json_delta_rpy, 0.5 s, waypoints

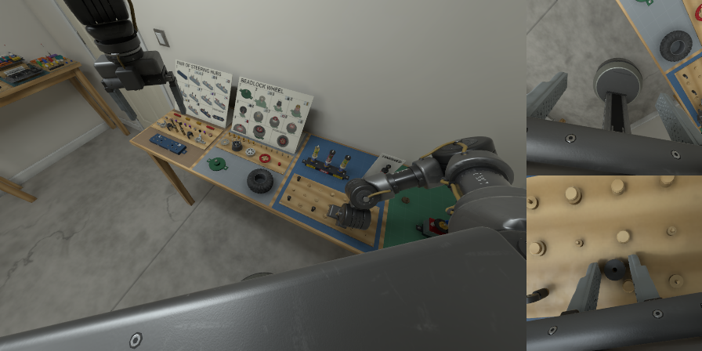R 349 -382 20, 36 -24 -90, -56 -83 0, 35. L 550 169 459, 0 0 -100, 0 -100 0, 110. Base. Camera 122 -14 723, 57 -11 -81, -20 -98 0

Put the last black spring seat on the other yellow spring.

{"right": {"position": {"x": 1.2, "y": -0.1, "z": 2.6}, "grip": 0.18}, "left": {"position": {"x": -0.2, "y": -0.5, "z": 0.2}}}
